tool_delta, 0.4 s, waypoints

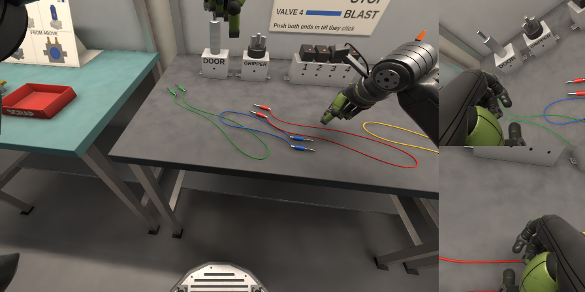R 302 351 405, -34 94 1, 58 20 79, 13, tips 17 27 106, 17 67 107, 6 43 74, -10 40 66, -22 39 60. L 25 124 391, 0 100 0, 0 0 -100, 12, tips 17 -27 106, 18 -66 108, 6 -43 74, -10 -40 66, -22 -39 60. Base. Head 0 49. Camera 392, 0 76 65, 100 0 0

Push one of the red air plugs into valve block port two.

R610463556482505491501t500500500i500500500m500500500r499500500l500500500 L500500500500500500501t500500500i500500500m500500500r499500500l500500500 B500500500 E500500
